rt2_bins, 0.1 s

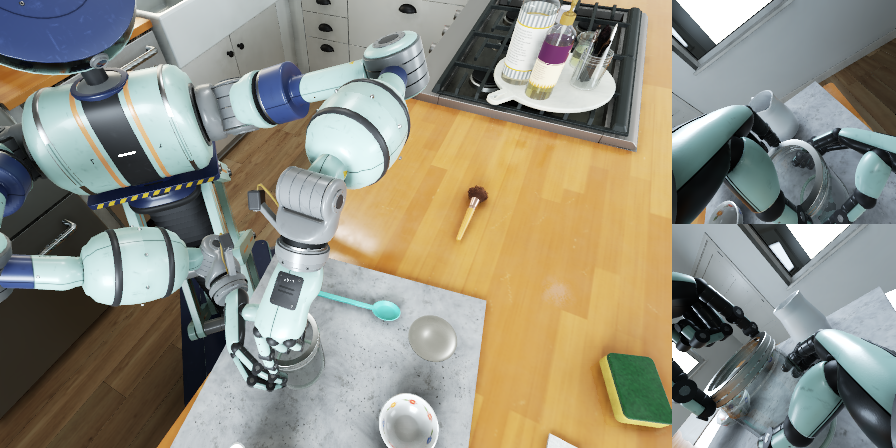R 542 213 975, 56 79 -24, 82 -58 0, 77, tips 15 1 124, 21 92 126, 4 94 125, -13 91 121. L 548 219 1043, -1 -1 -100, -79 61 0, 58, tips 16 3 124, 14 -95 126, 7 -45 63, -11 -43 56. Camera 770 257 1550, -61 13 -78, 28 96 -6

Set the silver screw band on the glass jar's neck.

0 128 128 128 128 128 128 90 128 128 128 128 128 128 128 128 128 128 128 128 128 128 128 128 128 99 140 128 128 128 128 128 128 128 128 128 128 128 128
